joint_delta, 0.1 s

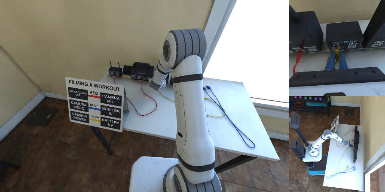R joints -14 38 115 42 -26 -24, 691 94 901, 76 -11 -65, -14 -99 0, 11. Torso joints 491. Base. Camera 0 155 1520, 66 4 -75, 6 -100 0

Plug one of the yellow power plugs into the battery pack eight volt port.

R505511478508504488489 B500500500
